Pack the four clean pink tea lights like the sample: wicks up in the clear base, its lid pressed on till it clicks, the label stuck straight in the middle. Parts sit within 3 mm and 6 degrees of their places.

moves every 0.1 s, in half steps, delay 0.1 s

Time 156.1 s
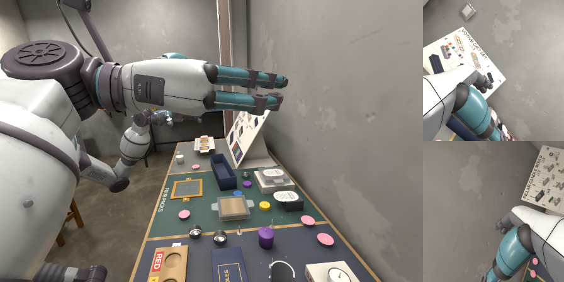C520 R512503330573505568566521428119t521486652i530630654m506630655e438561223 L466549457558511419418501442119t521513652i530370654m506370654e348639493

hold
R500496500 L500496500e495492505
R498484500e504498507 L500484500e487476513
R496468499e507490512 L498468500e481456518
R496454499e507478514 L498456501e481442520
R498444500500500498500e507468514 L498446501e485436521
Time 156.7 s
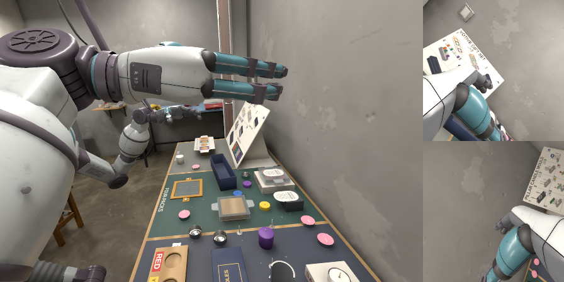C520 R511497330573505568566521428119t521486652i530630654m506630655e440558225 L466543457558511419418501442119t521513652i530370654m506370654e345631497

R500440500e507462514 L500440500500500498500e491434522
R502450500e504462511 L500446498e492442517
R500456500e503464507 L500456500e491448510
R500458500e501464506 L500458500e492452506
R500456500e499462506 L500458500e493452504
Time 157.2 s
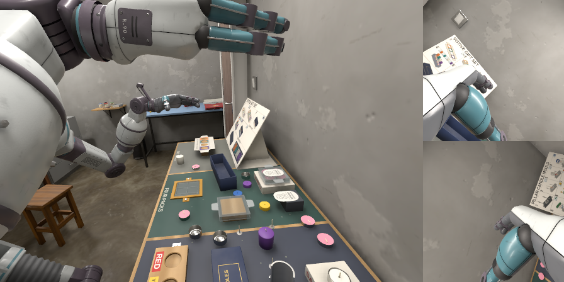C520 R511483330573504568566521428119t521486652i530630654m506630655e440549228 L466530457558510419418502442119t521513652i530370654m506370654e343616501

R500456500e499460504 L500456500e492450506
R500456500e499460504 L500458500e494450507
R500458500e499462504 L500458500e494450507
R502460500e499464506 L500460500e492450506
R502464500e497466503 L502462500e488450505
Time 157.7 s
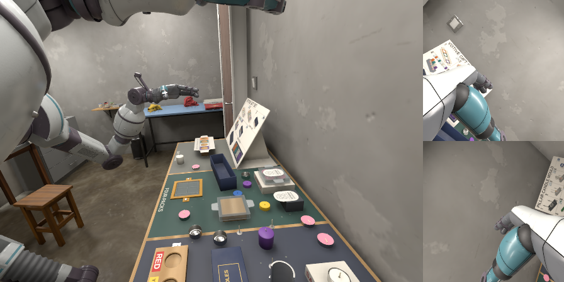C520 R511472330573504568566521428119t521486652i530630654m506630655e440539229 L466519457558510419418502442119t521513652i530370654m506370654e342603502

R502474500500500502500e492468500 L502474500500500502500e484456500
R502490500e492482498 Le484470500
L500500500
R502504500
hold
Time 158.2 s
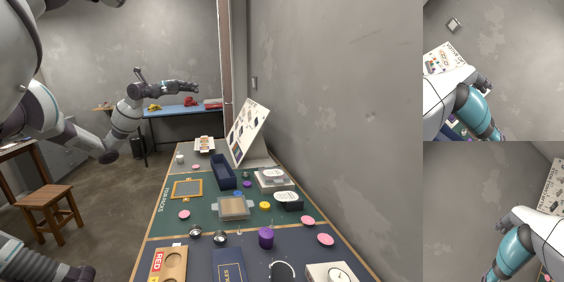C520 R512470330573505568566521428119t521486652i530630654m506630655e439535229 L466516457557511419418501442119t521513652i530370654m506370654e339597503

hold
hold
Li499500500m500502500
Li497500500m500524498
Li494500500m500554482
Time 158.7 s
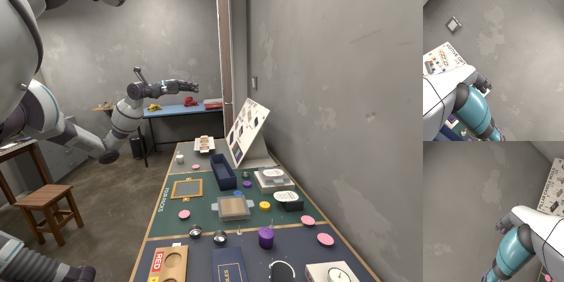C520 R512469330573505568566521428119t521486652i530630654m506630655e439535229 L466515457557511419418501442119t521514652i529370654m506376654e339597503

Li493500499m502567454
Lm503550448
Lm502523461
Lm501506484
Lm500502492
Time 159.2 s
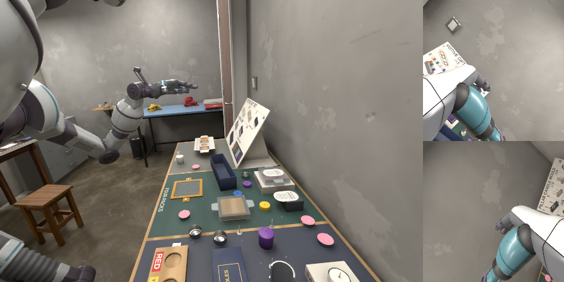C520 R512469330573505568566521428119t521486652i530630654m506630655e439535229 L466515457557511419418501442084t521514652i522375654m508445599e339597503

Li499501500m500500494
L502506500506502501500t500497501i499504500
R500500500 L502518500514506501500t500493501i500507500
L504530501524510502500t500490501i500507499
L506538499531512501500t500489501i500507499
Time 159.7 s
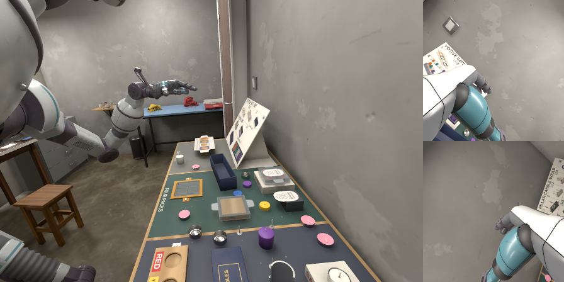C520 R512469330573505568566521428119t521486652i530630654m506630655e439535229 L467519457554519418416506446072t522507653i522384655m508445593e337594505

L506542499537514501500t500490500i500507499
L506546499539516501500t500489500i500508500
L506544499536516502500t500489500i500510497
L507544497536516502500t500490499i501511491
L507544497536514502500t500490493i502511485
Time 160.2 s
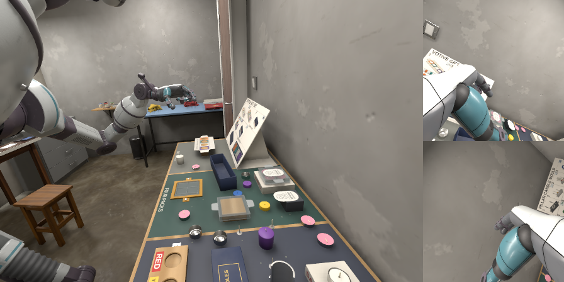C520 R512469330573505568566521428119t521486652i530630654m506630655e439535229 L468532456543545422410521462049t522491653i522399651m508445593e333584513

L505544497538514503500t501489487i502509484
L505544497539516501500t502490483i501503492
L507544496537516501500t501495489i501503495
L507546496536516502500t501495492i501503498
L505546495538514503500t500498499i500501500
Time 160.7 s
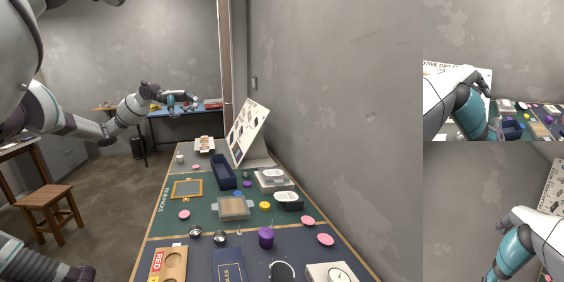C520 R512469330573505568566521428119t521486652i530630654m506630655e439535229 L469544456533570436406529483030t524477636i524409636m508445593e334575519

L505546495538514503500t501493499i501505499m500500497
L505546495536514502500t500499498i500501499m500501500
L505546495536516502500t500500501i500500499
L506546493537516501500t501495497i501505498m500500498
L506546493537516501500t500500499i500499500m500500501
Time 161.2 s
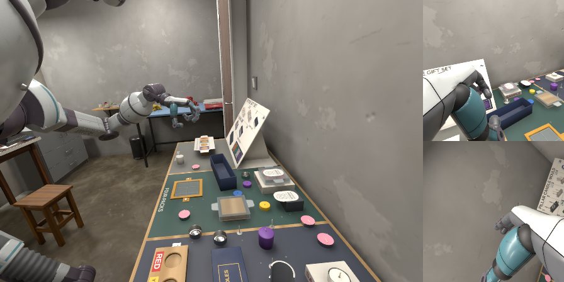C520 R512469330573505568566521428119t521486652i530630654m506630655e439535229 L470557455524588459405529506025t524474635i525411635m508446592e338568522

L506546493536514502500
L506542493538514503500m500500502
L504538493539516501500
L504534493537516501500
L504530493536514502500
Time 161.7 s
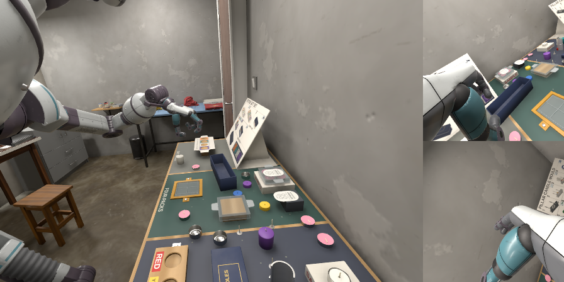C520 R512469330573505568566521428119t521486652i530630654m506630655e439535229 L471569455520597487407523528026t524474633i525410635m508446593e345566523

L502532492536514502500
L502536492536514502500
L504558493536514502500
L508582492534514502500
L506586493529514501500
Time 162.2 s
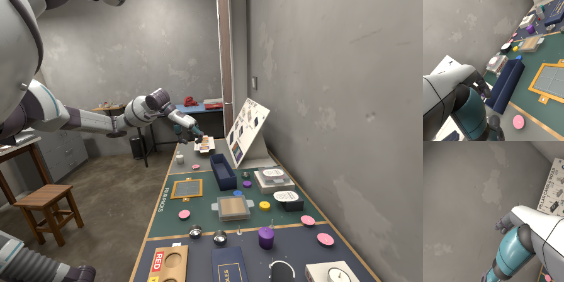C520 R512469330573505568566521428119t521486652i530630654m506630655e439535229 L472582454518597516411509545026t524474633i525410635m508446593e352568520

L505564495523510499500
L503534497516506500500
hold
hold
hold
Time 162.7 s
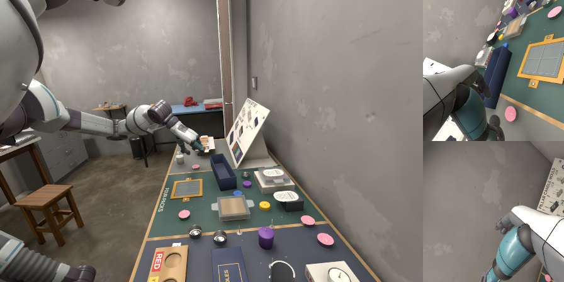C520 R512469330573505568566521428119t521486652i530630654m506630655e439535229 L473591454519594527414503550026t524474633i525410635m508446593e353571519

L500504502
L501522504
L503542507
L504558509
L505562512498500500500
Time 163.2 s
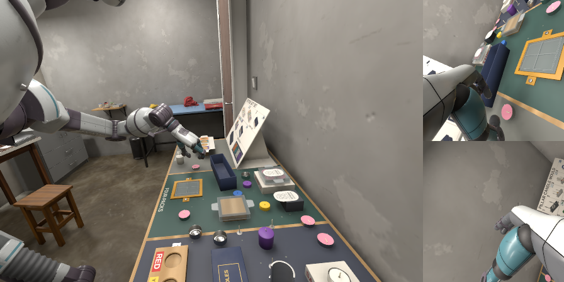C520 R512469330573505568566521428119t521486652i530630654m506630655e439535229 L473598455519594527414503550026t524474633i525410635m508446593e351573518

L504558509
L501548502
L500536500
L500526500
L500512500
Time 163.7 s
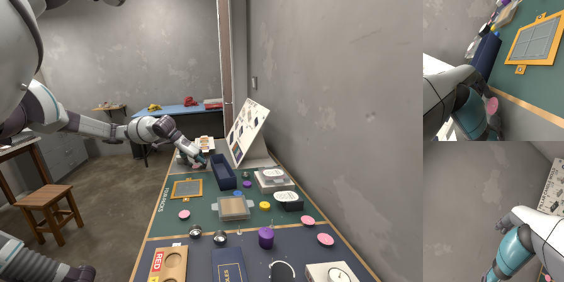C520 R512469330573505568566521428119t521486652i530630654m506630655e439535229 L474609456519595526414504550026t524474633i525410635m508446593e348576517

hold
hold
L502494500t501499501i500501501
L502482500t501496501i501505501
L502482500t500495500
Li501505500
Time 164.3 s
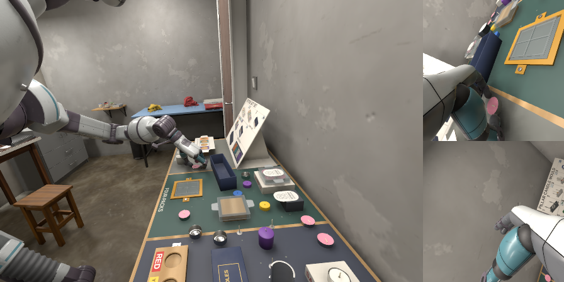C520 R512469330573505568566521428119t521486652i530630654m506630655e439535229 L474607456519595526414504550021t524471633i525414636m508446593e348575517

Li500506500
Lt500498500i500505500
Li500505500
Lt500501500i500501499
Lt501499499i501503498m500500499
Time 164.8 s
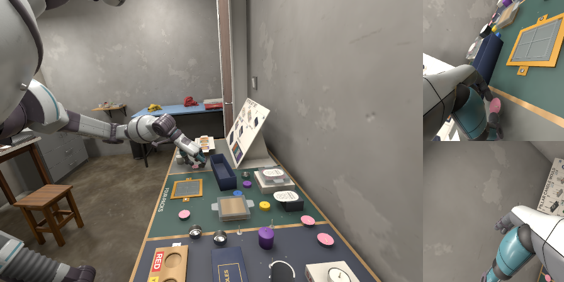C520 R512469330573505568566521428119t521486652i530630654m506630655e439535229 L474607456519595526414504550016t524468633i526419636m508446593e348575517

Lt501498499i501503498m500500497
L500498500t501496499i501505499m500501496
L500494498t500496499m500500496
L500482498500502500500t500496498i501507498m501500496
L499466496500504500500t500494498i501508497m501500496
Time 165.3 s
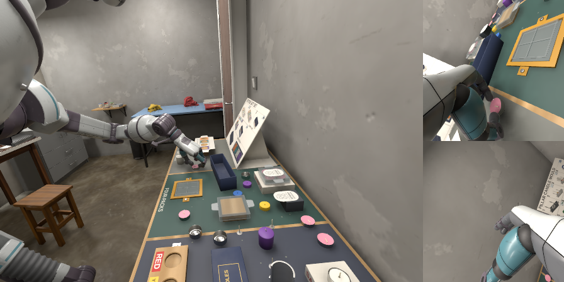C520 R512469330573505568566521428119t521486652i530630654m506630655e439535229 L474606456519595526414504550015t525468634i526419636m508446589e349575517

L498436491500508500500i501509497m500500496
L496410483500512500500
L492400465500518500500t500493497i502509496m500500496
L484412445500522502500
L479440423500530502500m500500496
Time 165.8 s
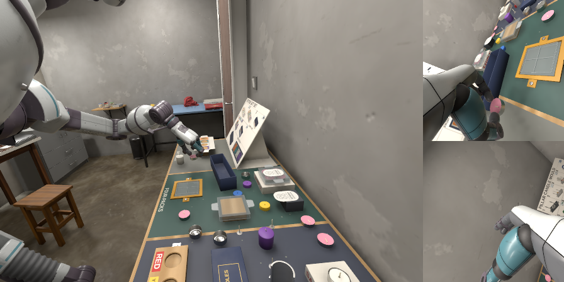C520 R512469330573505568566521428119t521486652i530630654m506630655e439535229 L472585449523595523421504561015t525468634i526419636m509446582e356569519

L476468410502536500500
L475498406500540500500m500499498
L476520410500540502500
L476552418500536502500
L480572429500528502500
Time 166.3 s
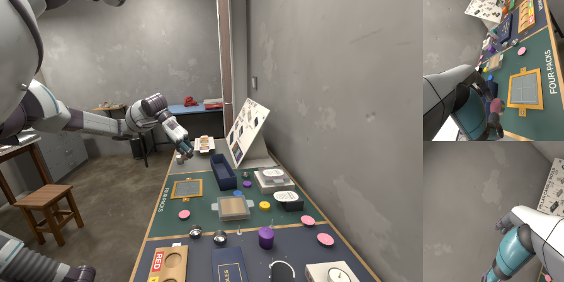C520 R512469330573505568566521428119t521486652i530630654m506630655e439535229 L467583428528594517443503582015t525468634i526419636m509445579e364573515

L485574449498520501500
L492558471498514500500
L496534489498508500500
L499512496500504500500
hold
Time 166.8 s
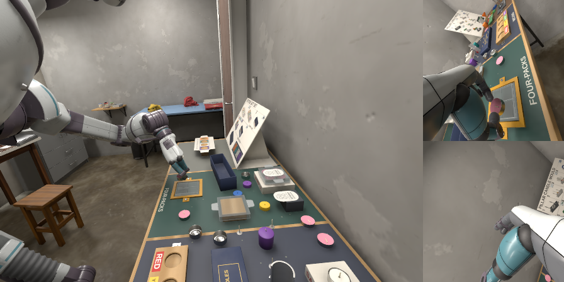C520 R512469330573505568566521428119t521486652i530630654m506630655e439535229 L464598419530595512455503589015t525468634i526419636m509445579e362579512

hold
L500516500
L500528498498498500500
L500530498
L500522498
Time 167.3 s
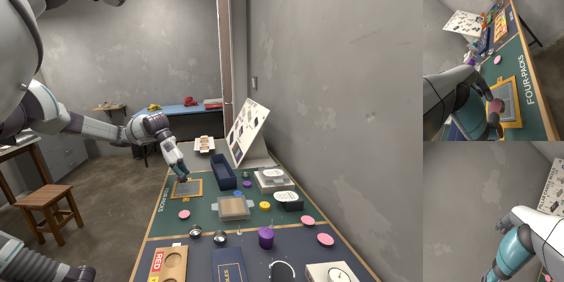C520 R512469330573505568566521428119t521486652i530630654m506630655e439535229 L464601418530595512454503589015t525468634i526419636m509445579e361580511

L500520498
L500518500
L500510500
L500504500
hold
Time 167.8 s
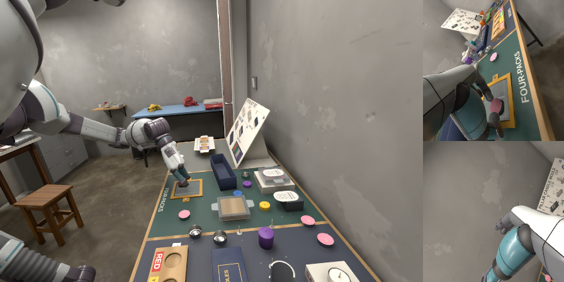C520 R512469330573505568566521428119t521486652i530630654m506630655e439535229 L464605418530595512454504589015t525468634i526419636m509445579e359581511

hold
Lt500496498i501505498
Lt501500500i500501500
Lt500501500i500499500
hold
Lt500502500i500498500
Lt499503500i499495500m500501505
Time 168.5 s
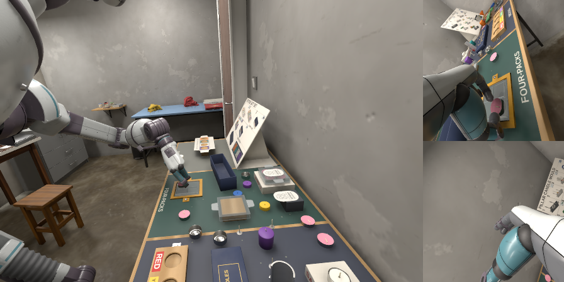C520 R512469330573505568566521428119t521486652i530630654m506630655e439535229 L464605418530595512454504589017t525469634i526418636m509445579e359581511

Lt500506499i499492499m500500507
Li499493499m500500507
Lm500500508
Lt499500500m500500507
hold
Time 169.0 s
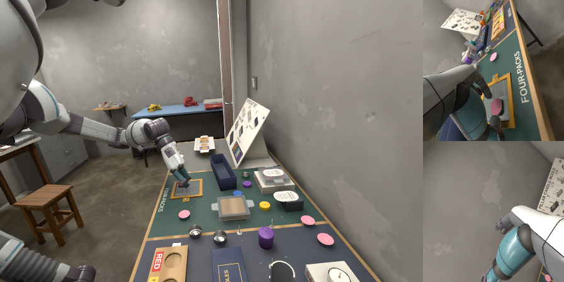C520 R512469330573505568566521428119t521486652i530630654m506630655e439535229 L464605418530595512454504589026t525475633i525410635m509446590e359581511

hold
L500488498500502500500
L501464496500504500500
L503434488500506500500
L503412480500506500500
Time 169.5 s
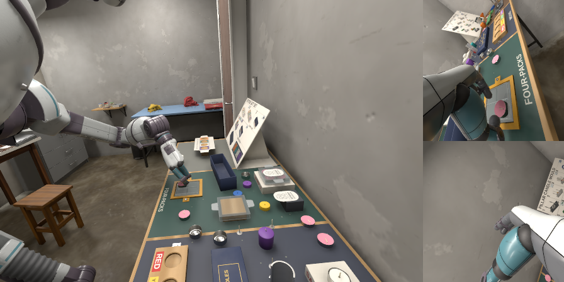C520 R512469331573505568566521428119t521486652i530630654m506630655e439535229 L465596416531594511457504590026t524474633i525410635m509446592e363579511

L507408463500510500500
L510418441502516500500
L515442419501520502500
L519468404500524502500
L520494398500526500500
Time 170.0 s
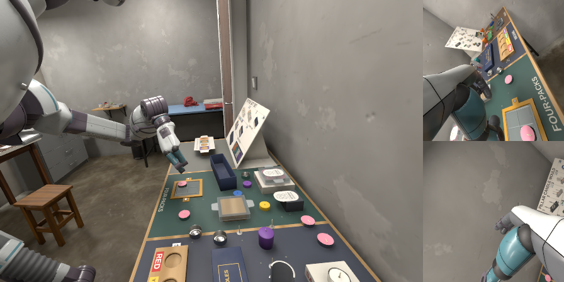C520 R512469330573505568566521428119t521486652i530630654m506630655e439535229 L467581400532595507470503595026t524474633i525410635m509446592e384578503

L518512397500528500500
L517530403500524500500
L515550413498520500500
L512560433498514500500
L506554456500510500500
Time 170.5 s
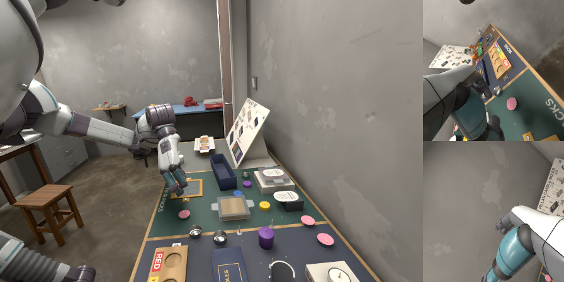C520 R512469330573505568566521428119t521486652i530630654m506630655e439535229 L471590377532595501489503599026t524474633i525410635m509446592e398584487

L503536478
hold
L500504500
hold
hold
L505526497498502500500
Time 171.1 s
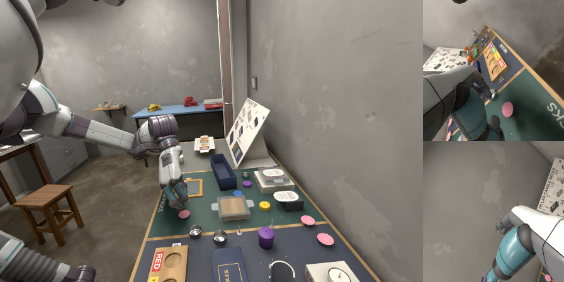C520 R512469330573505568566521428119t521486652i530630654m506630655e439535229 L472594374532595500491503600026t524474633i525410635m509446592e398587485

L506552493
L505566495
L503558497
L500546498
L500532498
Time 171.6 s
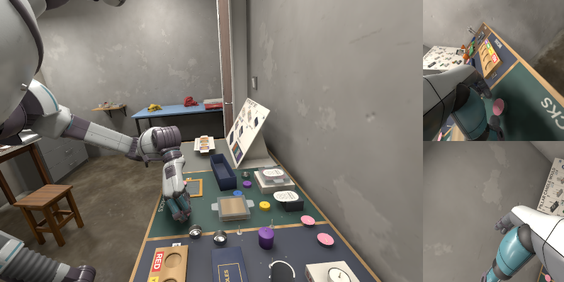C520 R512469330573505568566521428119t521486652i530630654m506630655e439535229 L473607373532595499492503600026t524474633i525410635m509446592e393592484

L500516500
hold
Lt501500500
hold
L500504500t501499500i500501500
L500494502t501496500i501505500
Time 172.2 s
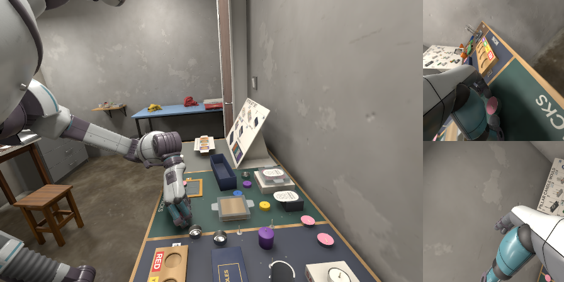C520 R512469330573505568566521428119t521486652i530630654m506630655e439535229 L473609373533594499492504600025t524473633i525410635m509446592e392593484

L498482501
L498480501t500496500i500505500
Li500504500
Lt500498500i500504500
Lt500498500i501504500
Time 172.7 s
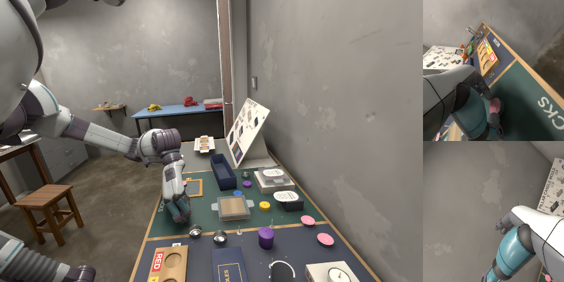C520 R512469330573505568566521428119t521486652i530630654m506630655e439535229 L472606373533595499492504600017t524468633i526418635m509446592e393592484

L502500500t500497500i501504500
Lt500501500i500501500
Lt500498499i500503499m500500499
Lt501495498i501505498m500501496
L500498500t501494498i501505497
